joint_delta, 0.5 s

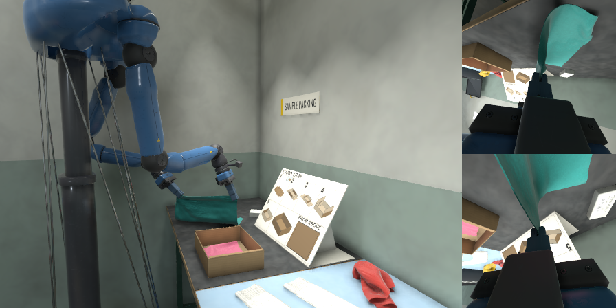R joints -17 1 96 -22 -87 -115, 489 -176 145, 27 -30 -91, 75 66 0, 2. L joints -28 -34 114 26 -36 144, 307 29 141, 49 -56 -67, 75 66 0, 3. Torso joints 842. Base. Camera -177 -1208 462, 53 84 -10, 85 -53 -1

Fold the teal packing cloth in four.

R471582478494434504501 L680527567589328350501
